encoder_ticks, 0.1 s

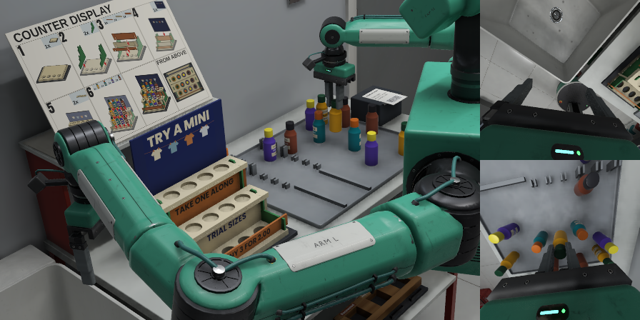R joints 103 95 -101 103 89 -91 -57, 429 -624 136, 0 0 -100, 90 -43 0, 23. L joints 98 53 -83 92 -85 103 -140, 617 342 260, 0 0 -100, 0 -100 0, 110. Torso joints 634. Base. Camera 36 1181 939, 32 -83 -46, -94 -32 -8
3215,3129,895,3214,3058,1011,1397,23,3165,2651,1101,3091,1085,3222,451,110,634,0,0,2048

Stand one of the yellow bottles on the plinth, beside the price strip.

3199,3106,915,3306,3072,1003,1608,0,3165,2651,1101,3091,1085,3222,451,110,634,0,0,2048
